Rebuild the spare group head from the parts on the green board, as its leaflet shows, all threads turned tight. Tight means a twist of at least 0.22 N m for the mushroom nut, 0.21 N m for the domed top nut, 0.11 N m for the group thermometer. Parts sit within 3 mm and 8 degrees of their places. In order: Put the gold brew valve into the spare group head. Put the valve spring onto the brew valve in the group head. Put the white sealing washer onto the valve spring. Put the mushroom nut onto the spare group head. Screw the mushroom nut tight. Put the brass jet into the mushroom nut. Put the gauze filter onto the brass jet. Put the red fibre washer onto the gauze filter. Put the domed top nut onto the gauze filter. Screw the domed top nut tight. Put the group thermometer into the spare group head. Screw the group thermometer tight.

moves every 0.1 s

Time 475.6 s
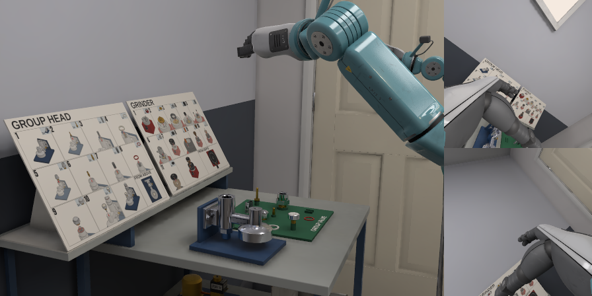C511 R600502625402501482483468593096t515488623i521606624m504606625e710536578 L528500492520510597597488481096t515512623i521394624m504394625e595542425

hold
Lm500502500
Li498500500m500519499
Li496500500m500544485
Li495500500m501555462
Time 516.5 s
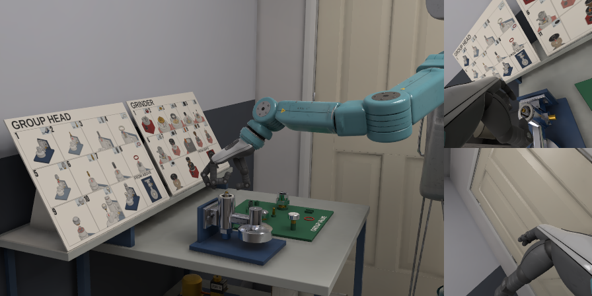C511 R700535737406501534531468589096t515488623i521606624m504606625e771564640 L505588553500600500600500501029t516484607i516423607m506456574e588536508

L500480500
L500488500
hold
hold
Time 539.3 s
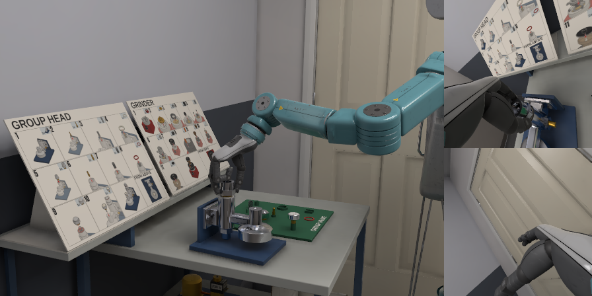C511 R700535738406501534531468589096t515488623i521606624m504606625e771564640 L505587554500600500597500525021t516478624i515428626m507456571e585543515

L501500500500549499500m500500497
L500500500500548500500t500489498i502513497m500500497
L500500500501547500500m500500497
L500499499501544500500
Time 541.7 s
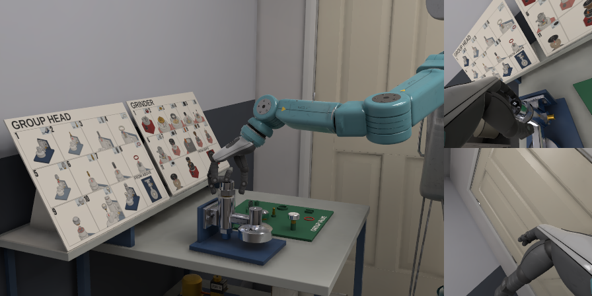C511 R700535737406501534531468589096t515488623i521606624m504606625e771564640 L506588554500600500599500510036t515488624i515419625m507456574e588537509

L498499500500453501500
L499500501500453500500
L500500501500453500500t500496500i500504500e481522542
L501500501500456499500t500495500i500505500
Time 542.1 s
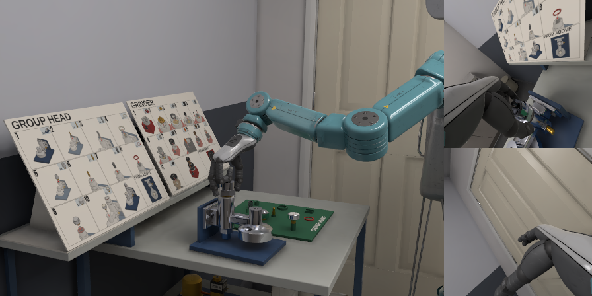C511 R700535737406501534531468589096t515488623i521606624m504606625e771564640 L505587554499600501571500570033t515487625i515421625m507456574e581548523

L501500500499462499500i500505500
L501501501499473499500t500496500i500505500
L500501501499485500500t500496500i500505500
L500500500500494500500t500496500i500505500
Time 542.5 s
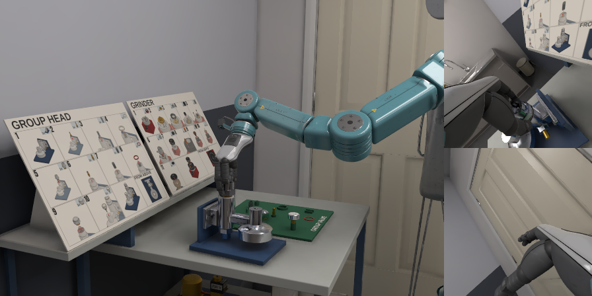C511 R700535738406501534531468589096t515488623i521606624m504606625e771564640 L505587554500600500543500590025t515482625i515426625m507456574e576551536

L500500499500501500500t500496500i500501500
L500500500500509500500t500496500i500499500
L500500500500518500500t500495500
L500500500500530500500t500499500i501502500
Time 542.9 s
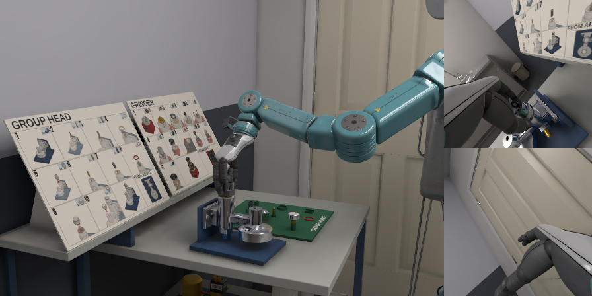C511 R700535738406501534531468589096t515488623i521606624m504606625e771564640 L505587554500600500559500581023t516479625i515425626m507456574e578551532

L500500499500541500500t499495499i501508499m500500499
L500500499500546500500t499491498i501513498m500500497e517475454
L500500499500548500500t499488497i501513497
L500500500500549499500m500500497
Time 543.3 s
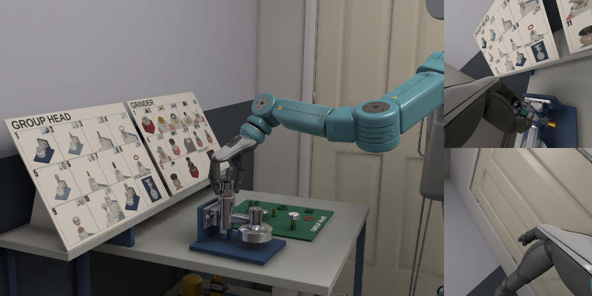C511 R700535738406501534531468589096t515488623i521606624m504606625e771564640 L505588554500600499596500528021t516479624i515429625m507456571e584542515

L501500500501548499500t500486497i502512497m500500497
L501500500501546500500m500500497
L500499500501543500500t500488498m500500497e505476489
L499499500501540500500e501489497
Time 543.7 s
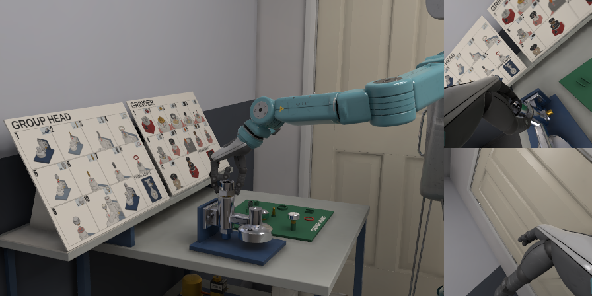C511 R700535737406501534531468589096t515488623i521606624m504606625e771564640 L506588554501600499593499464020t516477624i515428625m507456567e588528506

L499499500501538500500m500500497
L499499499500537500500
L499499499500538500500m500500497
L500499501500534501500t499493499i500508499m500500499
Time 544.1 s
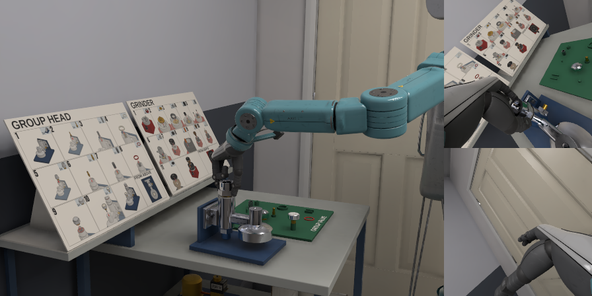C511 R700535738406501534531468589096t515488623i521606624m504606625e771564640 L505588554501600500562500421021t516478624i516428625m507456564e586534510

L500499501500521501500t499499500i500501500m500500501
L500499501500508500500t499500500i500499500m500500502
L500500500500502500500t500501500i501498500
L500500500t500501500i501498500
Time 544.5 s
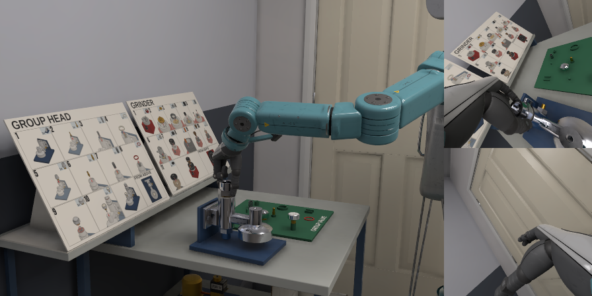C511 R700535737406501534531468589096t515488623i521606624m504606625e771564640 L505588554500600500551500414024t516480625i516427625m507456566e583538514

Lt500502500i500497500
Lt499508499i499492500m500500503
L500500499499499500500t499509499i499494500m500500505
L500500499499494500500t499506500m500500506
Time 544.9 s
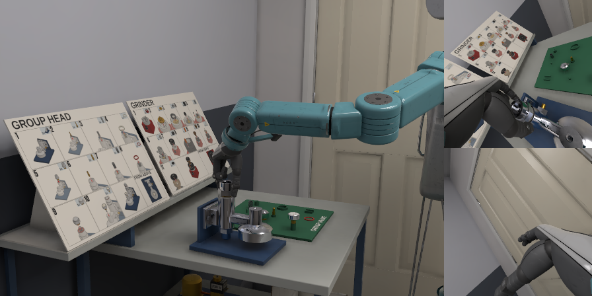C511 R700535738406501534531468589096t515488623i521606624m504606625e771564640 L505588554500600500552500415035t515488624i515420625m507456570e584537513

L500501499500486500500t500501500m499500505
L501501499500474500500i500499500
L500500499500465500500t500499500
L501500502500463500500m500500501e506477488
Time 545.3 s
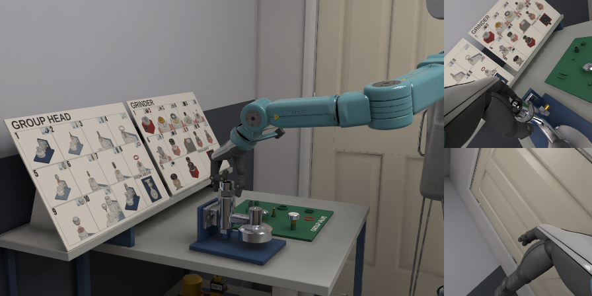C511 R700535737406501534531468589096t515488623i521606624m504606625e771564640 L505588553500600499581499442035t515488624i515419625m506456574e587530507

L501500503501462500500e505500495
L500500501501459500500
L499500499501456500500e498519507
L498499499500454501500
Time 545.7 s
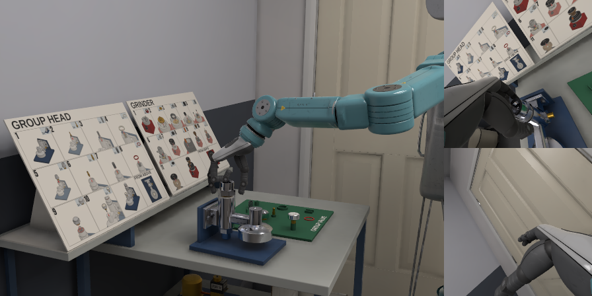C511 R700535737406501534531468589096t515488623i521606624m504606625e771564640 L506588554501600500600499498035t515488624i515419625m506456574e587532507

L499500500500453501500
L499500500500452500500
L500500501500452500500e482529539
L500500501499454500500t500495500i500505500
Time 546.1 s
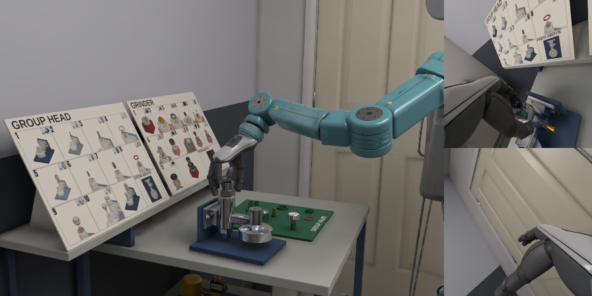C511 R700535737406501534531468589096t515488623i521606624m504606625e771564640 L505588554499600501578500562035t515488624i515419625m506456574e582545519

L501500501499457499500
L501501501500465499500t500495500i500505500
L501501501500477499500t500496500i500505500
L501501500499488499500t500496500i500505500
